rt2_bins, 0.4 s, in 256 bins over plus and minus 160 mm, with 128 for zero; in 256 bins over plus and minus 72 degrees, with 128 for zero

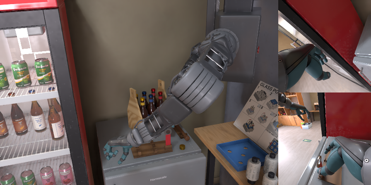R 306 40 146, -36 47 -81, 79 61 0, 35, tips 15 13 124, 15 81 126, 6 43 75, -10 40 67. L 396 441 200, 27 15 -95, -96 -1 -27, 33, tips 15 -23 125, 24 -71 125, 6 -71 126, -10 -40 66. Base. Camera -74 1145 843, 40 -83 -39, -91 -41 -6

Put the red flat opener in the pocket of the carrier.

0 120 138 101 128 128 128 187 128 133 128 128 122 128 128 128 128 128 128 128 128 128 128 128 128 128 167 128 128 128 128 128 128 128 128 128 128 128 128 128 128 128
